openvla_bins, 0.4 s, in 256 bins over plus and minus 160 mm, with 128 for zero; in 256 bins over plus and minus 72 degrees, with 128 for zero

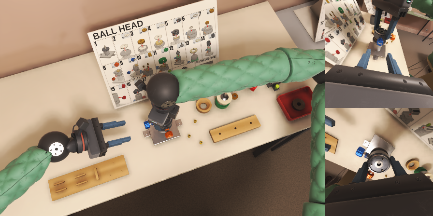R 2 33 894, -1 38 93, 42 -84 34, 61. L -121 74 879, 88 -17 44, 35 87 -35, 45. Camera 950, 0 -37 -93

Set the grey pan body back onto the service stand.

128 130 134 128 128 128 128 128 128 128 128 128 128 105
